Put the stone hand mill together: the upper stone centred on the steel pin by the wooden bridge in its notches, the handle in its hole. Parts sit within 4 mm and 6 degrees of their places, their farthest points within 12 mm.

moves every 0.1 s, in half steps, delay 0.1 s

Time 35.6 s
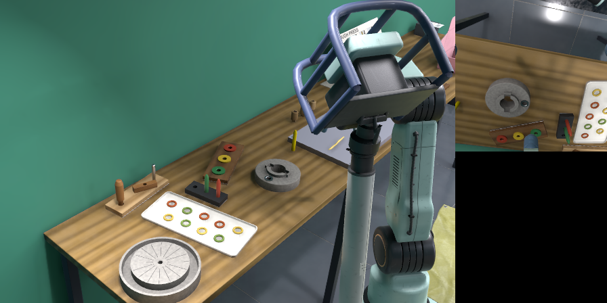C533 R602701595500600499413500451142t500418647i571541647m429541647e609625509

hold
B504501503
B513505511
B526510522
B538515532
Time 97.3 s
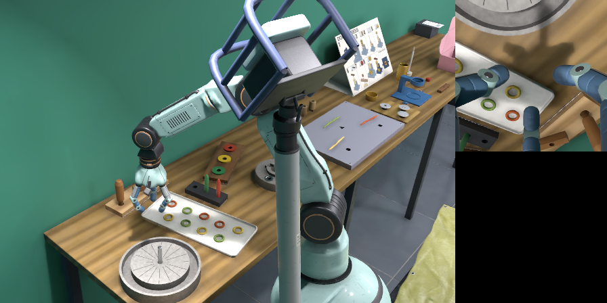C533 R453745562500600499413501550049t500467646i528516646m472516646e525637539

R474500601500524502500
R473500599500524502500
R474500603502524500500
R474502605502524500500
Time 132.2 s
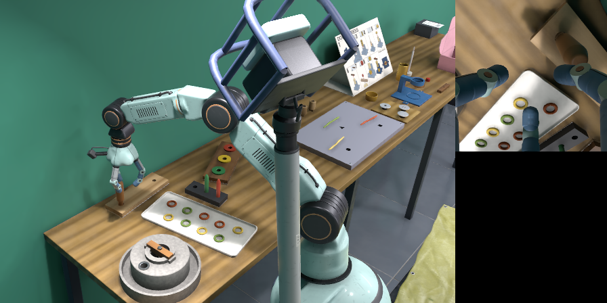C533 R427745587500600499535500594050t500467646i528517647m471516647e505657552

R469500553502492502500
R483500528502494502500
R493500509
hold
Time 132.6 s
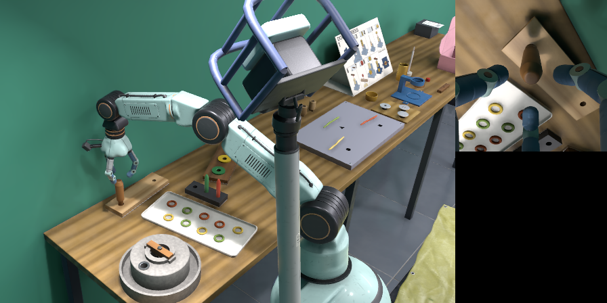C533 R422745596500600500529501596050t500467646i528517647m471516647e499670558

hold
R500528500
R500558500
R500576500
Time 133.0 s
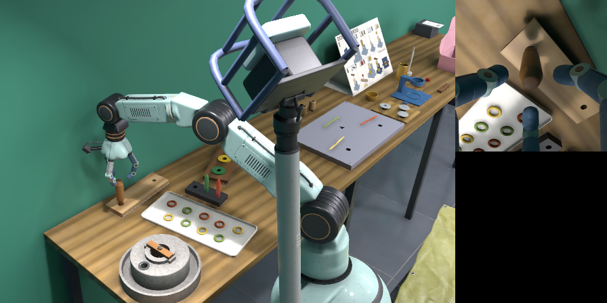C533 R422749596500600500529500596050t500467646i528517647m471516647e499670558

R500580500
R500568500
R500552500
R500528500
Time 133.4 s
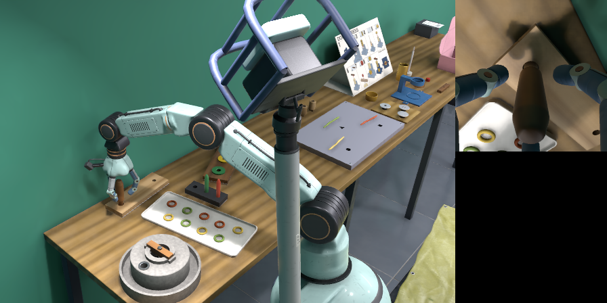C533 R422764596500600500529500596050t500467646i528517647m471516647e497675559

hold
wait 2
Rt500511501i489494500m511494500
hold
Rt500512500i490494500m511494500
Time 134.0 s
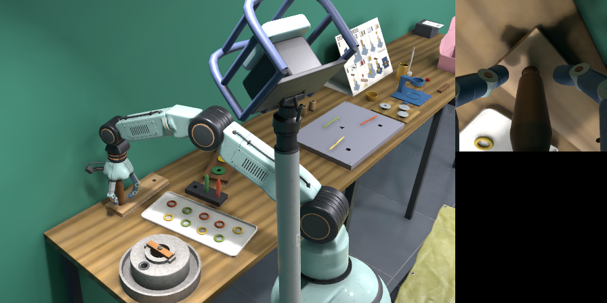C533 R422766596499600500529500596046t500469646i526516647m473515647e496676560

Rt500505498i493496497m507497497
Rt500514494i482489491m517490491
Rt500504499i495497498m505498498
Rt500509497i490494496m510495496
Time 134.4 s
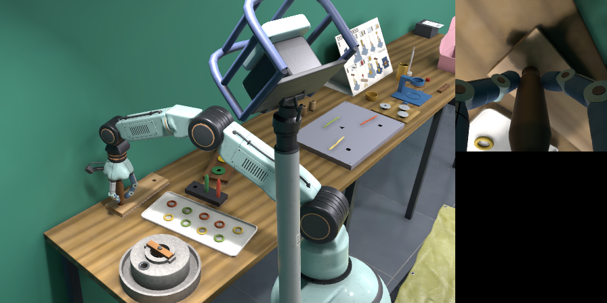C533 R422766596499600500529500596022t500480646i516509646m484509645e496676560

Rt500516493i482489489m519490490
R500486500t500519491i478487486m522487487
R500460500t500516492i481488488m518489489
R502432496t500513494i484490491m515490492
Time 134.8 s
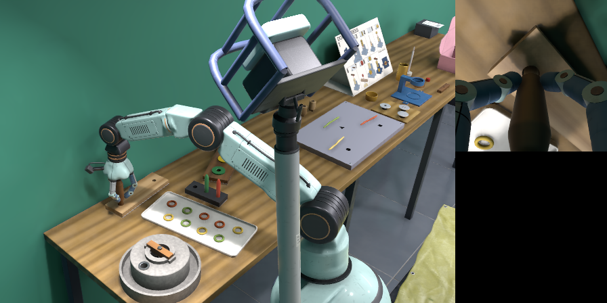C533 R422765596499600500529500596020t500481646i515509646m485509645e496676559

R505412487t500511494i486491492m513492493
R511408473t500510495i487492493m512493494
R516410456500500498500t500509496i488493494m511493495
R522422440t500510496
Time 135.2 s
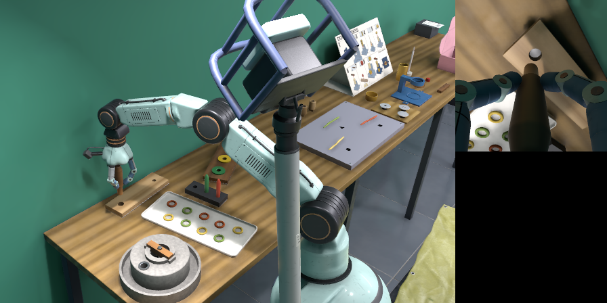C533 R423748593499600500529500596021t500481646i515509646m485509646e500667556

R529442423t500511495i487492493m512493493
R534458410i488492494m512493494
R535474406
R535484404t500510495i489492494m511493494
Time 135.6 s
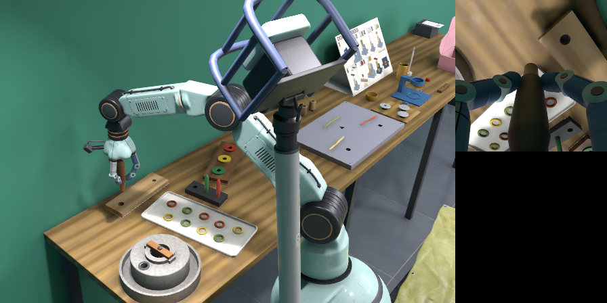C533 R429735577500600500529500596021t500481646i515509646m484509646e508652547

R535488400
R535490402
R535492402
R537492400t500511495i487492493m513492493
